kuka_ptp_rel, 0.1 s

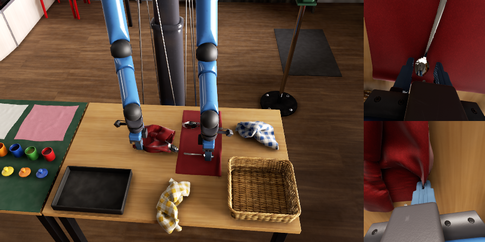R joints -19 24 51 0 -75 -72, 535 -62 14, 1 1 -100, 100 0 1, 3. L joints 5 24 52 0 -76 -95, 560 260 20, 0 0 -100, -100 0 0, 42. Torso joints 786. Base. Camera 1457 268 1156, -69 -9 -72, -10 99 -3

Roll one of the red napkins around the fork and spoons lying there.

R: GRIP(0.0)
